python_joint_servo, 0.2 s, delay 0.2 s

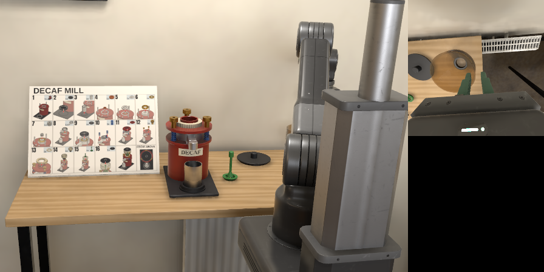R joints 20 66 33 0 81 -20, 714 -311 143, 0 0 -100, -1 -100 0, 22. Torso joints 491. Base. Camera -926 435 652, 93 -18 -32, -18 -98 3
arm.servo_j([0.354, 1.147, 0.580, 0.002, 1.418, -0.345])
arm.gripper.move(0.022)
torso.move(0.491)
base.move(0.000, 0.000, 0.000)

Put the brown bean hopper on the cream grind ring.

arm.servo_j([0.351, 1.146, 0.588, 0.001, 1.409, -0.341])
